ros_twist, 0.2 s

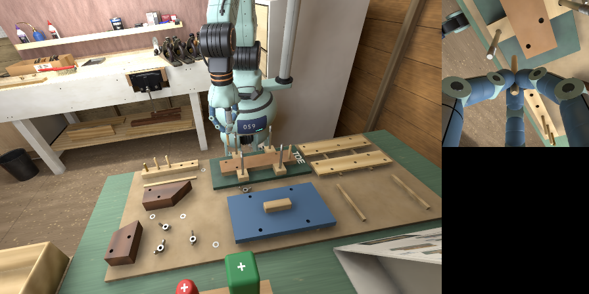R 367 -157 168, 0 -1 -100, 57 -82 1, 3, tips 0 -10 146, 7 4 146, -9 5 146. Base. Camera 917 -214 522, -79 5 -61, 14 98 -11

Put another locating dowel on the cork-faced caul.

twist: {linear: {x: 0.029, y: 0.243, z: 0.002}, angular: {x: 0.00, y: 0.00, z: 0.00}}
gripper: {position: 0.000}
thumb: {thumb_x: 0.000, thumb_y: 0.000, thumb_z: 0.000}
index: {index_x: 0.000, index_y: 0.000, index_z: 0.000}
middle: {middle_x: 0.000, middle_y: 0.000, middle_z: 0.000}
cmd_vel: {linear: {x: 0.000, y: 0.000}, angular: {z: 0.00}}
